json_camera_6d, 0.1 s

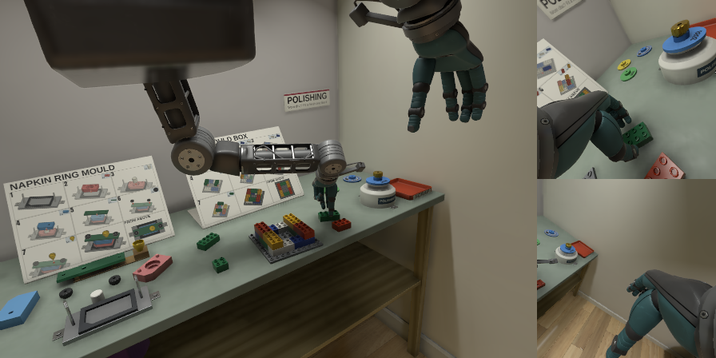R 267 -95 445, 9 94 32, 86 -24 45, 96, tips 15 -12 123, 21 106 124, 4 106 125, -13 107 122. L 192 94 904, 10 95 31, 7 30 -95, 41, tips 15 -19 124, 24 -75 126, 6 -75 125, -10 -40 66. Base. Camera 430, -9 -94 -32
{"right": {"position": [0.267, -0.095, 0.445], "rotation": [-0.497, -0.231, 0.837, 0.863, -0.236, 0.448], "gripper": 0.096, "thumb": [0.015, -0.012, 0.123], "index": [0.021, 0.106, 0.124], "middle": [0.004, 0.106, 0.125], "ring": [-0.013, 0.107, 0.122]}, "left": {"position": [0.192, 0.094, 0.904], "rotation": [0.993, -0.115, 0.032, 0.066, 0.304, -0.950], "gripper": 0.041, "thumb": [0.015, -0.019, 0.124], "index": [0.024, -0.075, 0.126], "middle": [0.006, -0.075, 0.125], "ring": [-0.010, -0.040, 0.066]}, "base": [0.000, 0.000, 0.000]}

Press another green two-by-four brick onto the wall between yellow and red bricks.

{"right": {"position": [0.267, -0.095, 0.445], "rotation": [-0.497, -0.231, 0.836, 0.863, -0.236, 0.448], "gripper": 0.096, "thumb": [0.015, -0.012, 0.123], "index": [0.021, 0.106, 0.124], "middle": [0.004, 0.106, 0.125], "ring": [-0.013, 0.107, 0.122]}, "left": {"position": [0.193, 0.104, 0.908], "rotation": [0.993, -0.115, 0.034, 0.068, 0.304, -0.950], "gripper": 0.033, "thumb": [0.015, -0.024, 0.124], "index": [0.024, -0.069, 0.126], "middle": [0.006, -0.070, 0.125], "ring": [-0.010, -0.040, 0.066]}, "base": [0.000, 0.000, 0.000]}
